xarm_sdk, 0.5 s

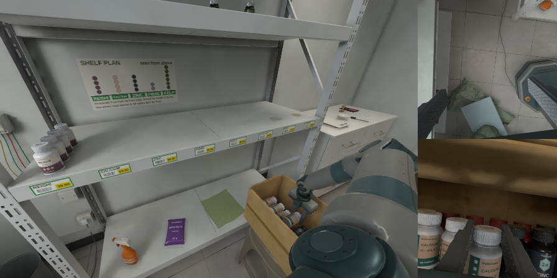R 228 -806 322, -4 -14 -99, -97 26 0, 42. L 503 549 1105, 0 0 -100, 0 -100 0, 128. Base. Head -40 28. Camera 123 -60 1107, 68 -57 -46, -64 -77 0
right.set_servo_cartesian([228.2, -806.4, 321.6, 179.9, -8.2, -105.2])
right.set_gripper_position(276)
left.set_servo_cartesian([502.9, 549.0, 1105.3, -180.0, 0.1, 0.0])
left.set_gripper_position(850)
base.move(0.0, 0.0, 0.0)
head.move(-40.1, 27.5)

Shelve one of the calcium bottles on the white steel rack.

right.set_servo_cartesian([228.0, -806.6, 331.6, 179.9, -8.1, -105.2])
right.set_gripper_position(211)
left.set_servo_cartesian([503.2, 549.0, 1105.1, -180.0, 0.0, 0.0])
base.move(-0.1, -0.1, 0.0)
